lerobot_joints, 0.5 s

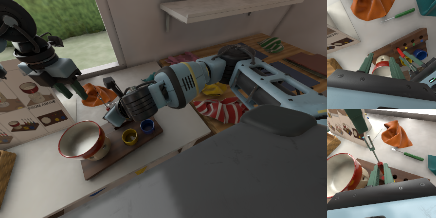R joints 113 24 -94 122 35 -65 70, 495 47 122, 59 49 -64, 64 -77 1, 14. L joints 124 26 -80 87 -86 102 -151, 549 125 199, 0 1 -100, -53 -85 0, 46. Torso joints 370. Base. Head -26 54. Camera 193 -32 471, 52 -25 -81, -43 -90 0
{"right_j1.pos": 112.9, "right_j2.pos": 24.5, "right_j3.pos": -93.6, "right_j4.pos": 121.9, "right_j5.pos": 35.2, "right_j6.pos": -64.8, "right_j7.pos": 69.7, "right_grip.pos": 12, "left_j1.pos": 124.3, "left_j2.pos": 26.4, "left_j3.pos": -80.1, "left_j4.pos": 87.2, "left_j5.pos": -86.4, "left_j6.pos": 102.4, "left_j7.pos": -150.5, "left_grip.pos": 41, "t1.pos": 369.9, "forward.pos": 0.0, "left.pos": 0.0, "turn_left.pos": 0.0, "pan.pos": -25.7, "tilt.pos": 54.4}

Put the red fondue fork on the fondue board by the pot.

{"right_j1.pos": 111.3, "right_j2.pos": 24.4, "right_j3.pos": -94.3, "right_j4.pos": 121.3, "right_j5.pos": 33.1, "right_j6.pos": -64.2, "right_j7.pos": 69.7, "right_grip.pos": 8, "left_j1.pos": 124.3, "left_j2.pos": 26.4, "left_j3.pos": -80.1, "left_j4.pos": 87.2, "left_j5.pos": -86.4, "left_j6.pos": 102.4, "left_j7.pos": -150.5, "left_grip.pos": 41, "t1.pos": 369.9, "forward.pos": 0.0, "left.pos": 0.1, "turn_left.pos": 0.0, "pan.pos": -25.6, "tilt.pos": 54.3}
